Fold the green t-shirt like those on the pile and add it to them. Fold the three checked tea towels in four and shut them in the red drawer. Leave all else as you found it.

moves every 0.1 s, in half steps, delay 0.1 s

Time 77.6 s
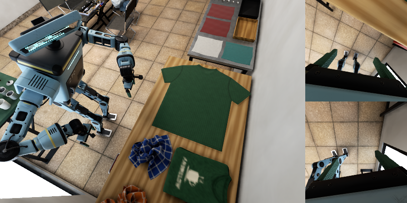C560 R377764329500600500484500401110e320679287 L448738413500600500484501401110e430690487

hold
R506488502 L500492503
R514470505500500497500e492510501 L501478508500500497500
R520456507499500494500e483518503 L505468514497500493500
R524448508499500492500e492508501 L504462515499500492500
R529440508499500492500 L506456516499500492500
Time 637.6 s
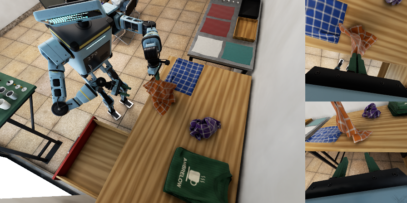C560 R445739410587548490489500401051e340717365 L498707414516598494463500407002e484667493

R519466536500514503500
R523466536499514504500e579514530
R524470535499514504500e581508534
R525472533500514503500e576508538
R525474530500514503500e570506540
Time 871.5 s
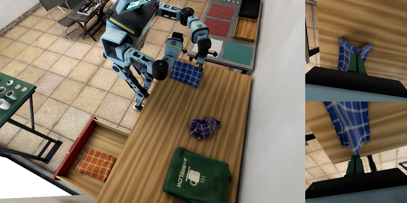C560 R529730481494600503456500410002e502678408 L579730457508600496457500410002e553671533

R500466500e502474501 L500466500
R500466500 L500466500500500497500
R500468500 L498466499
R500468500 L500468500
R500466500 L500466500
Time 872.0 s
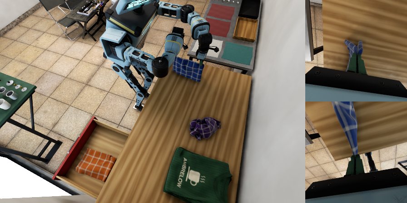C560 R529720481494600503457500410002e503672409 L579720457509599496457500410002e553666533

R500466500 L500466500
R500470500 L500468500
R500482500 L500480500
R500494500
hold
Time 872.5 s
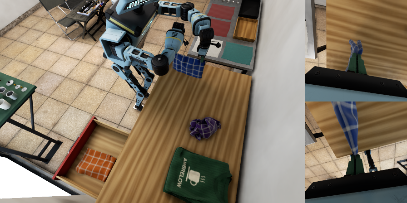C560 R529712481494600503457500410002e503668409 L579712457510599496457500410002e553662533

hold
hold
hold
hold
L497500500
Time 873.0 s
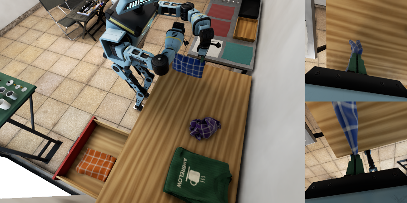C560 R529712481494600503457500410002e503668409 L579712457509599496457500410002e553662533

hold
hold
hold
hold
hold
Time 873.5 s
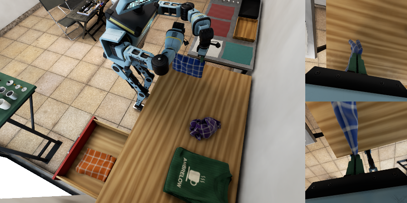C560 R529712481494600503457500410002e503668409 L579712457509599496457500410002e553662533

hold
hold
B500499497
B502495487
B504489475
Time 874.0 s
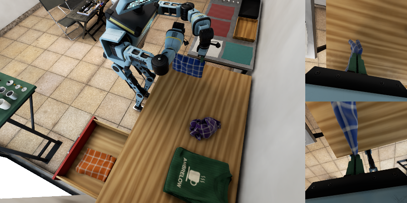C560 R529712481494600503456500410002e503668409 L579712456509599496457500410002e553662533

B505484463
B506480453
B508476443
B508472436
B509470430
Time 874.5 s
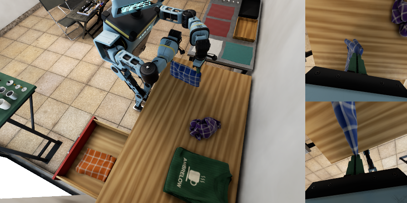C560 R521712458494600504443500418002e484668391 L567712427509599494443500418002e553662506

B509469427
B509468425
B509468426
B509469428
B508471433
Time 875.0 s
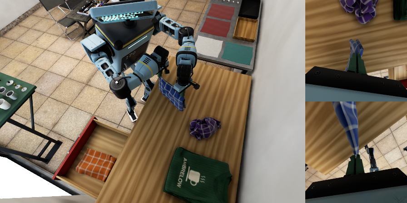C560 R498712421496600506422500437002e444668367 L533712378507599492423500437002e542662458

B508475440
B507479449
B505483459
B504487470
B503492481
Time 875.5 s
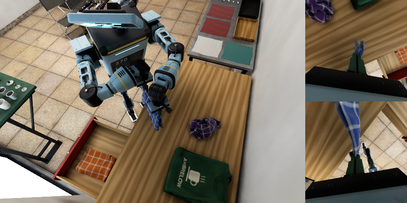C560 R474712398497600507411500455002e409668357 L499712348505599491411501455002e524662424

B502497492
B503498492
B507497483
B513494469
B518492457
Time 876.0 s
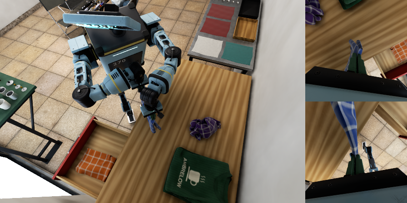C560 R468712393497600506408500460002e401668355 L490712342504599490408500460002e520662416

B522489448
B525487440
B528486433
B530486429
B531485425
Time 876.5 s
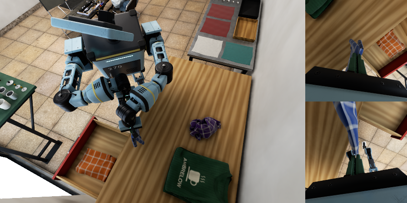C560 R449712372499600507402500480002e376668349 L460712317502599490402500480002e505662384

B530484425
B530484426
B529485430
B527487436
B524489443
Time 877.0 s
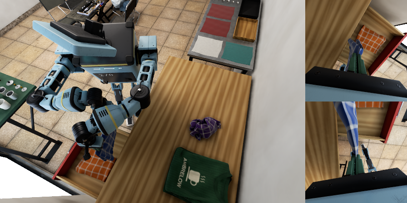C560 R417712351501600507400500509002e341668350 L412712296500599490400500509002e474662347

B520491452
B516492461
B511495473
B506497485
hold
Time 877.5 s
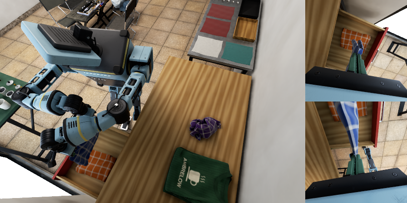C560 R396712343502600507403500526002e321668355 L381712289498599490403501525002e452662330

hold
hold
hold
hold
hold
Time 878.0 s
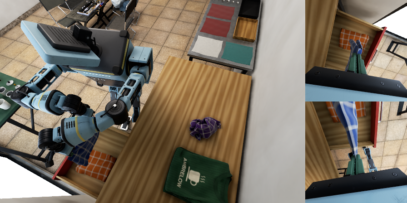C560 R395712343502600507404500527002e320668356 L380712290497599490403500526002e451662329

hold
hold
hold
hold
hold
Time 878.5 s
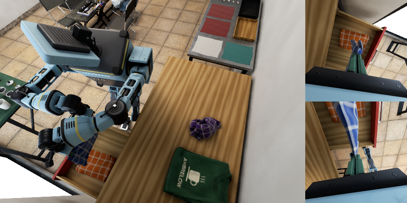C560 R395712343502600507404500527002e320668356 L380712290498599490403500526002e451662329

hold
hold
hold
hold
hold
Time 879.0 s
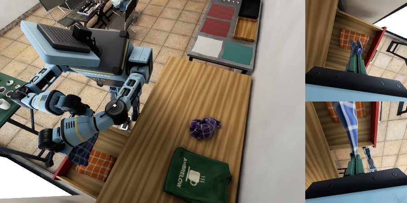C560 R395712343502600507404500527002e320668356 L380712290498599490403500526002e451662329

hold
hold
hold
hold
hold
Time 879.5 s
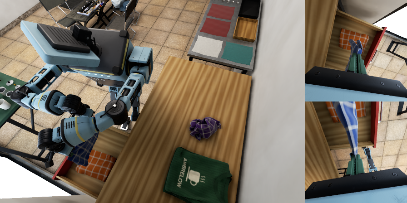C560 R395712343502600507404500527002e320668356 L380712290498599490403500526002e451662329

hold
R496500502500494500500 L506500499500494500500
R489500505500488500500 L511500498500490500500
R486502505500486500500 L516500499500486500500
R485502507500484500500 L517502500500484500500
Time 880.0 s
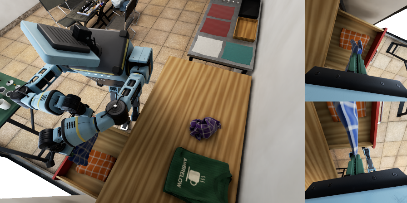C560 R394712344502600507402500522002e319668356 L381712289498599490403500522002e452662329

R485502507500482500500 L516504502500484500500
R484502506500480500500 L519504501500484500500
R483504507502478501500 L523504502500482500500
R483506507502478501500 L525504503500480500500
R482506504500476500500 L525504503500478500500
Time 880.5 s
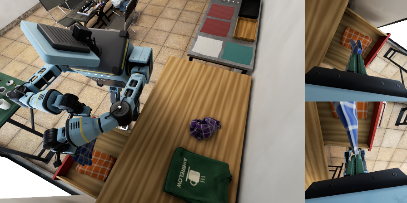C560 R389713345500600507400500504002e315669358 L386713290499599489400500506002e457662327

R480506503500474500500 L525504506500476500500
R479506505500474500500 L527506507503476500500
R479508505500474500500 L530508509503478500500
R478512504500472500500 L531512515500476500500e535498496
R480514503500472500500 L534512517500474500500
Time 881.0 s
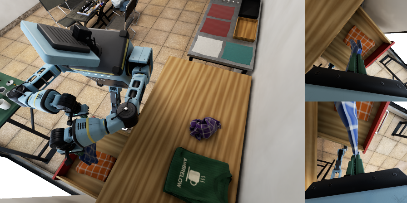C560 R384715347499600507402500480002e311671360 L394715292502600490401500485002e464663326

R480514503500472500500 L535512520500474500500
R480512503502472501500 L534514522500474500500
R483512503502472501500 L534516525501474498500
R484514501500470500500 L536514529501474498500
R486514502500470500500 L538514532500474500500
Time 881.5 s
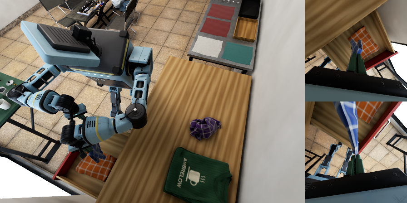C560 R379719347497600507411500454002e307674363 L403718297504599490408500460002e475664325

R486512502500470500500 L537516537500474500500
R486514502500472500500 L537518541502474501500
R487516501500472500500e490500507 L534518545503474500500e536502504
R492516501500470500500 L533518546501474498500
R492516501500472500500 L530520547500474500500
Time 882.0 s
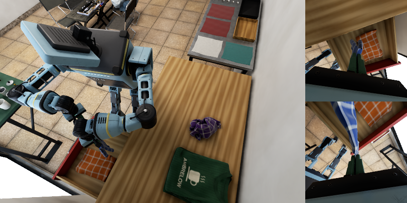C560 R375723348495600505427500431002e304676365 L414723308506599492421500439002e486666325

R493520503500474500500 L529524548500476500500
R496522502500472500500 L527524549501476498500
R498524503500472500500 L525528550501476498500
R496526505500474500500 L524530549500478500500
R498528506500476500500 L520530544500480500500
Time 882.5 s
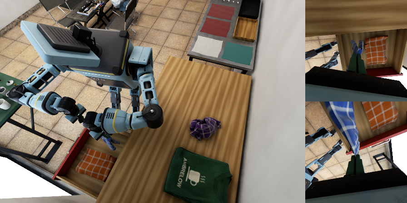C560 R373728348494600504449500414002e303678366 L422729322508599493437500422002e494669327

R500530507500480500500 L518532540501482498500
R502534511500486500500 L514536535e510514503
R504536515500492500500 L512538531500496500500e508514503
R508540520 L510538527e506516502
R511542525 L510538524e506522502
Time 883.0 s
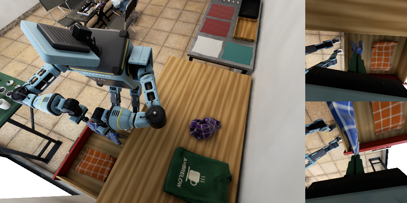C560 R373737351493600503463500407002e302683367 L426739333509599495448500415002e497674328

R510540527 L508534520
R510534524 L507530517
R507522515 L503518510
R502506504 L500506503
hold
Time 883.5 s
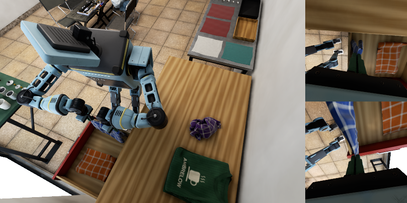C560 R376747357493600503463500407002e304689367 L428747338509599495448500415002e498679328

hold
hold
R500500500
hold
hold
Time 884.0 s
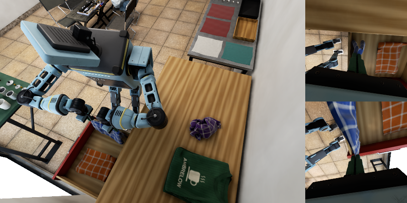C560 R376747357493600503463500407002e304689367 L428747338509599495448500415002e498679328

hold
hold
hold
hold
hold
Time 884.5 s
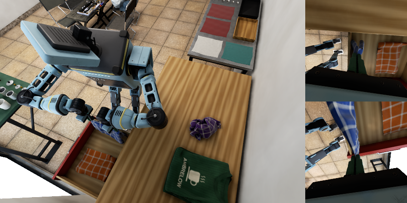C560 R376747357493600503463500407002e304689367 L428747338509599495448500415002e498679328

hold
hold
hold
hold
hold
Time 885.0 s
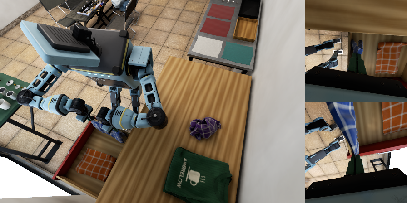C560 R376747357493600503463500407002e304689367 L428747338509599495448500415002e498679328

hold
hold
R502502501 L502502501
R503508507 L503508507
R505516514 L505516514
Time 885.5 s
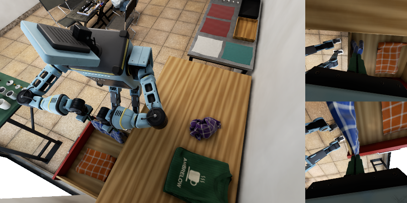C560 R376747357493600503463500407002e304690367 L428747338509599495448500415002e498679328

R507520517 L507520517
R506520516 L507520515
R503518507 L503520507
R500518497 L498518499
R497518493 L497518493
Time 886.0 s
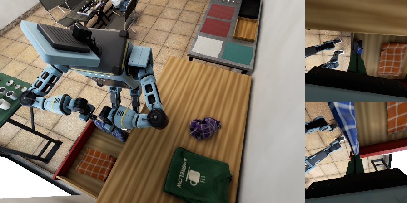C560 R377752361493600503463500407002e305693368 L430752341509599495448500415002e499683329

R496518492 L496518492
R493518485501498498500 L493518485503500500500
R492516477505498496500 L492516477504500498500
R490516473507500497500 L490516473505500496500e484500496
R488518472507500497500 L488518472507500497500e481500496
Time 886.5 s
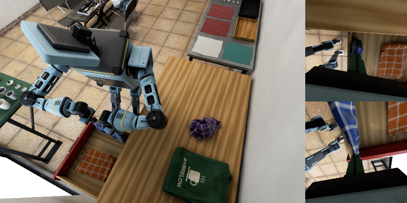C560 R376757357494600505464502407002e304695369 L428757338510599496448502415002e497685329

R486522468505500496500 L486522468507500497500
R486526465505500496500 L486526465505500496500
R486530465506500499500 L486528465505500496500
R487530463506500499500 L485528462505500496500
R486534461507500497500e508506496 L485534459505500496500
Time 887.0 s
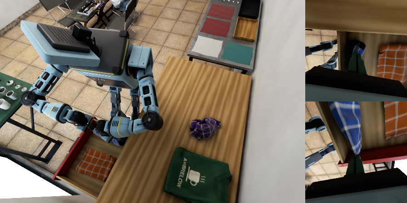C560 R372764348497599511464509407002e304697370 L425764329514599502448509415002e491687328

R485540459505500496500e509508494 L484540461505500496500
R485542459505500496500 L484542461504500498500
R484542461507500497500 L485540459504500498500
R485540459506500499500 L485540459505500496500
R487542463504500498500 L485542462505498496500e454518506
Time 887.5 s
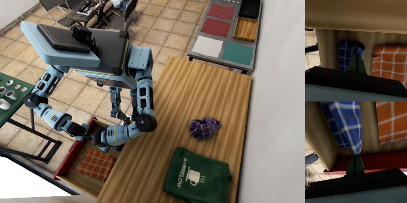C560 R368775337499599517464516408002e307700369 L420775318517598508448515416002e482694328

R487542463505500496500 L484542464505500496500e453520508
R486540465507500497500 L484540464504500498500e453522508
R488534469 L488536472504500498500
R489520470501500498500 L489522470504500498500
R490518473504500498500 L490518473504500498500
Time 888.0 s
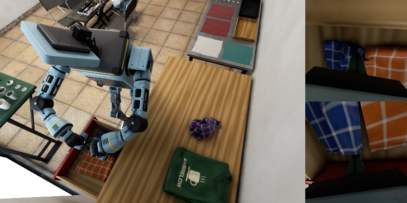C560 R364786327501597523464522409002e314705367 L416786308520597513449521417002e469700330

R490518476 L491518479
R495512486 L495510486501500498500
R498504496500500500500
L500500500
hold
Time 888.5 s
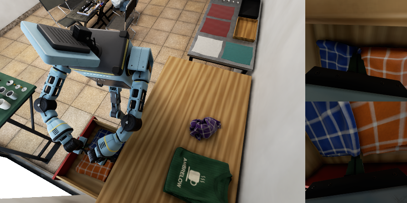C560 R362789322502597525464524410002e318706365 L414789303521596515449524417002e461702332

hold
R499500494503500500500 L497500493
R495500489 L495502489501500498500
R495500486 L494502488503500500500
R497500488501500498500 L495502489503500500500
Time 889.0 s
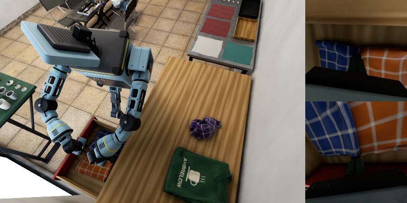C560 R361789321502597526464525410002e319707365 L414789301522596516449525417002e459703333

L499500492
hold
hold
R498500499
hold
hold
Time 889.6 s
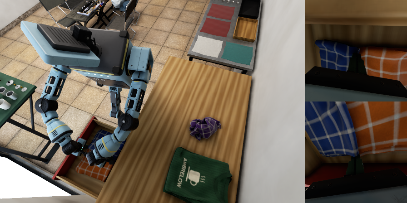C560 R361789320503596526465526410002e320707364 L413789300522596517449526418002e456703334

R500500500500500500510 L500500500500500500510
R500500497500500500507 L498498496500500500507
R497498493500500500512 L496498495498500499504
R496496492499500502500 L496498495497500500500
R496496492499500502510 L497496493499500502513
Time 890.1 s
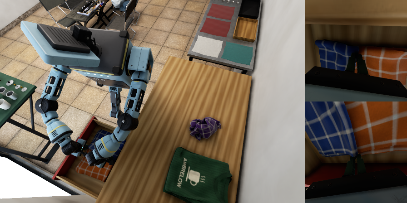C560 R361789319503596526465526410014e321706364 L413789299522596516449526418011e455703334

R497498493 L497496490
R497498493497500500508 L496496492499500502508
R495490489496500502500 L497490490496500502500
R495480486493500503500 L495480486492500504500
R497468488490500503500 L497470488492498504500
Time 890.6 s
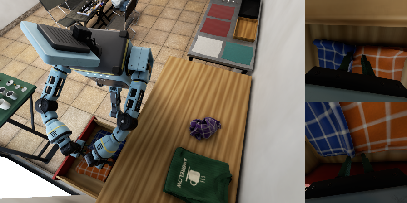C560 R360788317502597524464523410032e321705364 L412788297521597514449523417032e455702333

R496460492492500504500e478472499 L499460492492496504500
R497456493492500504500e480468498 L497454493492496504500
R496454495492500504503 L496454495494496505503
R500442503490500503500 L500442503492494504500e540460482
R505430511490500503503 L506428509491494506500e551452480
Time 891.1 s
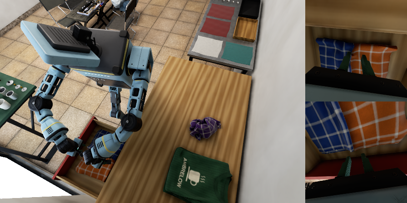C560 R359777314498599516464514408033e315699363 L411777295516598507451514414035e463695329

R507422515490500503500 L507420515491494506500e553452484
R508422516490500503500 L508422516492492504503e547454490
R514422515492500504500 L516424516492490504500
R523420512495500504504 L524420515493490503500
R529422514496500502500 L529422514496490502500
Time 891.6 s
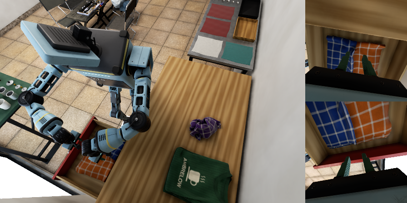C560 R361756318495600506463504407036e307688365 L413756298511599499457504410038e477682325

R528426513494500501500 L529426511496490502500
R517454507496500502500 L519452508497492500500
R506484502 L505484504500496500503
hold
hold
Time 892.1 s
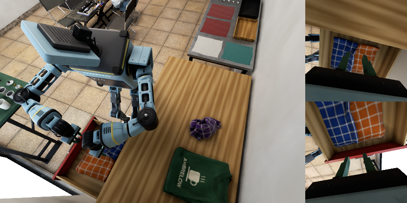C560 R367741320493600502463500407040e308682363 L419741301509599496464500407040e486675326

hold
hold
B500500502
B500500506
B500500513
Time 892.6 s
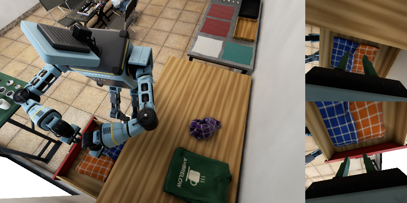C560 R367741320493600502463500407040e308682363 L419741301510599497464500407041e486675326

B500501521
B500501529
B501501536
B501501543
B501501549
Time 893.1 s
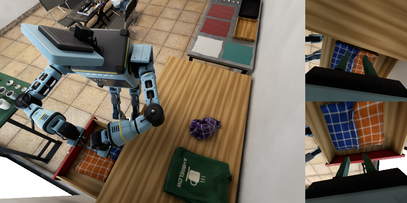C560 R378741316493600502472500404040e315682353 L431741301510599497472500404041e496675332

B501501555
B501501560
B501501565
B501501570
B501501573
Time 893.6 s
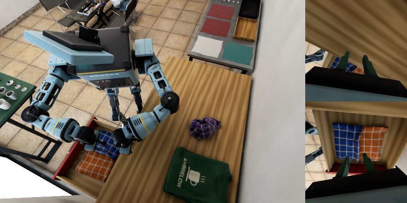C560 R405741309493600500494500400040e336682332 L460741307510599500494500400041e517675351

B502501576
B502502578
B501502581
L502500501 B501502581
B502501581
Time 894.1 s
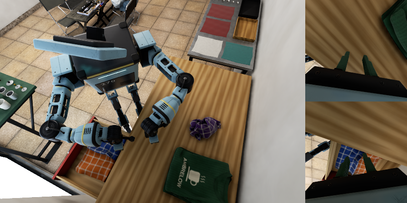C560 R443741310493600498523500403040e370682312 L497741324510599503524500403041e538675384

B502501580
B501502580
B501502578
B501501577
B501501574
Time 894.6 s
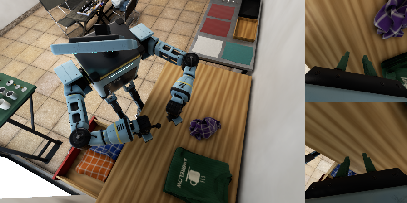C560 R480741324494600496552500415040e410682303 L527741354508599505552500415041e548675422

B502501570
B502501565
B501501559
B501502554
B501501548
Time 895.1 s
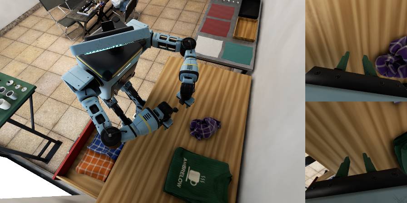C560 R507741343495600495572500431040e445682305 L545741384507599507573500431041e547675456

B501501542
B501501536
B500500528
B500500521
B500500513
